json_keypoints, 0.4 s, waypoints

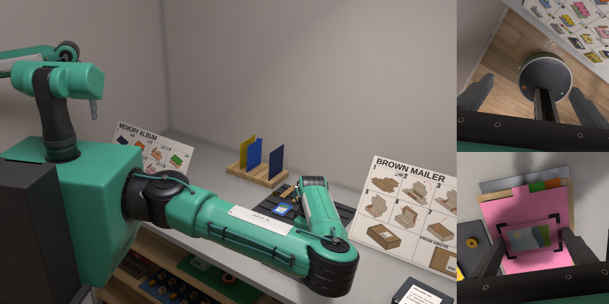R 317 -589 77, -1 0 -100, -90 43 1, 83. L 454 211 394, 0 0 -100, 0 -100 0, 110. Base. Camera -703 -574 893, 87 20 -44, 22 -98 0
{"right": {"points": [317.7, -588.8, 197.0, 363.2, -610.6, 76.7, 270.3, -566.9, 77.4]}, "left": {"points": [454.1, 211.2, 514.1, 453.8, 146.2, 394.0, 453.8, 276.2, 394.1]}, "base": [0.0, 0.0, 0.000]}

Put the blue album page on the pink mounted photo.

{"right": {"points": [325.8, -582.6, 212.7, 354.2, -596.2, 92.8, 296.5, -571.7, 92.7]}, "left": {"points": [454.3, 211.3, 514.0, 454.0, 146.3, 394.0, 453.9, 276.3, 394.0]}}
